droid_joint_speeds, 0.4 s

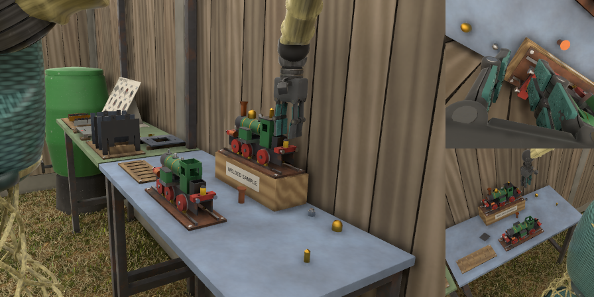R joints 123 40 34 100 -67 -56 41, 761 -301 252, 0 0 -100, 2 100 0, 38. Torso joints 793. Base. Camera -166 -903 484, 71 65 -26, 68 -73 2

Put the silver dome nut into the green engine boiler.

[-0.25, 0.08, -0.02, -0.28, -0.04, 0.10, -0.50, 0.66, -0.001, 0.000, 0.000, 0.000]
